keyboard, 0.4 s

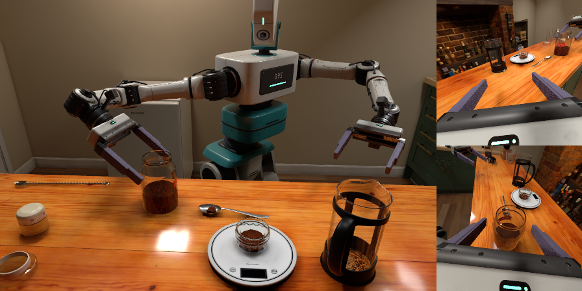R -171 404 738, 76 57 -30, -36 0 -93, 128. L 403 414 790, -59 26 -76, -79 0 62, 128. Camera 524, 0 42 91, 100 0 0

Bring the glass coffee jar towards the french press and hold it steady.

R> d24 f22 s9
